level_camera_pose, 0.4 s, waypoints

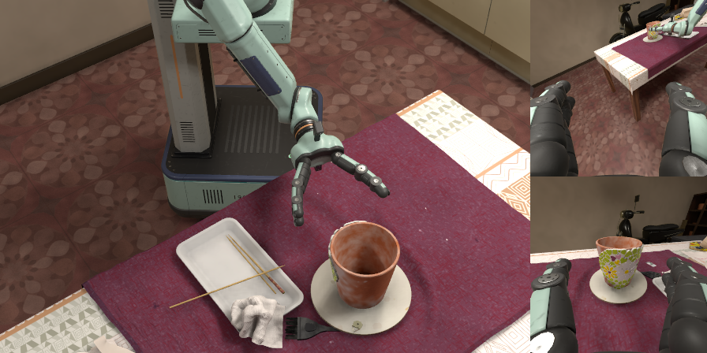R 101 1123 968, 29 11 -95, -96 4 -29, 152, tips 0 -92 177, 15 91 178, -15 90 178. L 391 974 1840, 15 37 -92, -98 15 -9, 152, tips 0 92 177, 15 -91 178, -15 -91 178. Camera 1261, -3 73 68, 100 4 0
R525781492529511405404504471152t500500500i500500500m500500500 L598743710515537408402515491152t500500500i500500500m500500500

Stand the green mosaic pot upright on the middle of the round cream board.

R525780493529510405404504471152m500499500
